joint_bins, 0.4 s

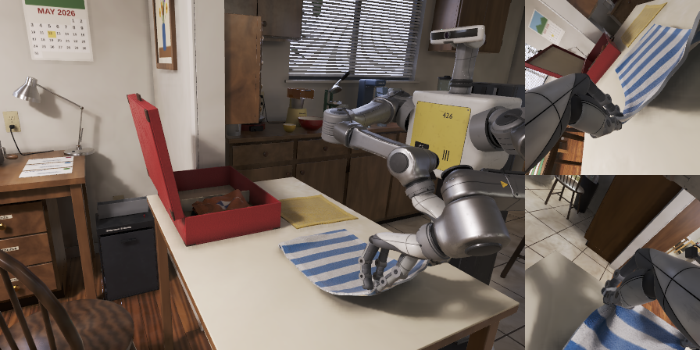R joints 89 1 -80 86 78 -43 9, 451 362 111, 0 7 -100, -10 99 7, 0, tips 18 45 135, 27 55 136, 2 53 136, -11 49 131. L joints 49 74 -45 87 124 -59 -78, 668 396 109, 28 -14 -95, -10 98 -17, 0, tips 17 -44 135, 27 -55 136, 4 -53 135, -11 -51 132. Torso joints 653. Base. Camera 1116 864 522, -36 -88 -30, -93 37 3

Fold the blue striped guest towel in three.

122 120 128 119 122 143 127 0 128 128 128 128 128 128 128 128 128 128 128 128 124 129 132 118 132 120 117 0 128 128 128 128 128 128 128 128 128 128 128 128 128 128 128 128
